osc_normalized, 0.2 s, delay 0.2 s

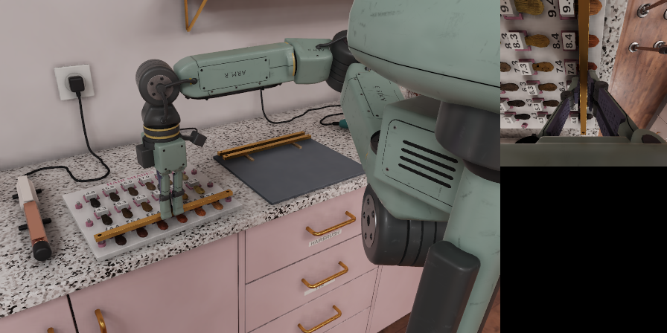R 639 154 49, 0 1 -100, -100 0 0, 12. Base. Camera 0 416 476, 73 -52 -45, -58 -82 1

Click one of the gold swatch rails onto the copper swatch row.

[0.000, 0.000, -0.010, 0.000, 0.000, 0.000, 1.00, 0.000, 0.000, 0.000]
